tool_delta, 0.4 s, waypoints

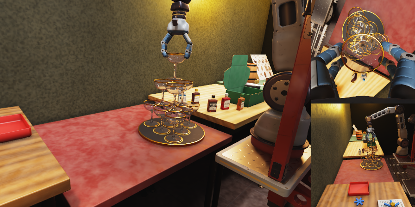R 92 44 920, -3 99 -12, -97 1 26, 75, tips 18 -47 147, 18 44 147, -18 43 146, -18 -47 147. Camera 412, 1 28 96, 100 -5 0

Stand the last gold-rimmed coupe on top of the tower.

R499501506500500499485t500511500i500479497m500480497r500524497
